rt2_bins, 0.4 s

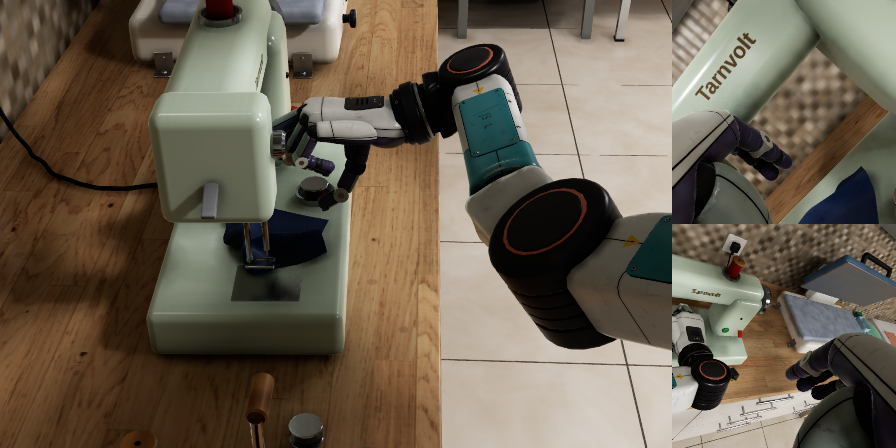R 483 -45 460, 0 0 -100, 100 0 0, 93, tips 15 -10 122, 21 103 119, 4 105 123, -13 105 119, -28 101 98. L 739 154 127, 28 48 -83, -63 -56 -54, 65, tips 15 -8 122, 24 -88 123, 7 -87 123, -9 -31 78, -18 -32 70. Camera -1 705 704, 64 -52 -57, -65 -76 -3

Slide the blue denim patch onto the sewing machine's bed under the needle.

0 128 128 128 128 128 128 0 128 128 128 128 128 128 128 128 128 128 128 128 128 128 128 112 100 119 88 157 131 61 128 128 128 128 128 128 127 129 128 128 128 128 128 128 128
